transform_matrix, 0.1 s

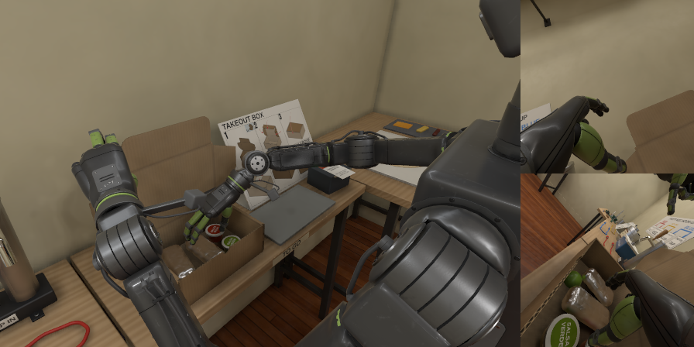R 551 124 876, 23 23 -95, 1 97 24, 88, tips 15 -5 124, 24 97 125, 6 99 125, -10 40 61, -22 40 55. L 550 310 1141, 82 -36 -45, -49 -2 -87, 89, tips 15 5 124, 24 -99 125, 6 -99 125, -10 -40 66, -21 -39 60. Base. Camera 23 506 1412, 59 -65 -49, -73 -68 2
right matrix: -0.974 0.011 0.227 0.551 0.064 0.972 0.227 0.124 -0.218 0.235 -0.947 0.876; gripper: 0.088; thumb: 0.015 -0.005 0.124; index: 0.024 0.097 0.125; middle: 0.006 0.099 0.125; ring: -0.010 0.040 0.061; little: -0.022 0.040 0.055
left matrix: -0.311 -0.485 0.817 0.550 -0.931 -0.017 -0.365 0.310 0.191 -0.874 -0.447 1.141; gripper: 0.089; thumb: 0.015 0.005 0.124; index: 0.024 -0.099 0.125; middle: 0.006 -0.099 0.125; ring: -0.010 -0.040 0.066; little: -0.021 -0.039 0.060
base: 0.000 0.000 0.000

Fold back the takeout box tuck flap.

right matrix: -0.977 0.100 0.187 0.547 0.135 0.974 0.183 0.104 -0.164 0.204 -0.965 0.913; thumb: 0.015 -0.005 0.125; index: 0.024 0.098 0.125; middle: 0.006 0.099 0.126; ring: -0.010 0.040 0.063; little: -0.021 0.039 0.058
left matrix: -0.241 -0.462 0.853 0.577 -0.961 -0.012 -0.278 0.284 0.138 -0.887 -0.441 1.143; gripper: 0.088; index: 0.024 -0.098 0.125; middle: 0.006 -0.098 0.125; ring: -0.010 -0.040 0.067
